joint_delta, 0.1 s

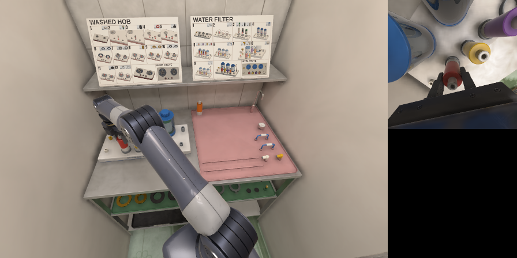R joints -21 66 35 0 80 68, 663 228 126, -1 0 -100, -73 -68 0, 39. Torso joints 509. Base. Camera 16 120 738, 64 -30 -70, -43 -90 0

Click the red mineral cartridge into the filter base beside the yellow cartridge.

R501505506500489499490 B500500500
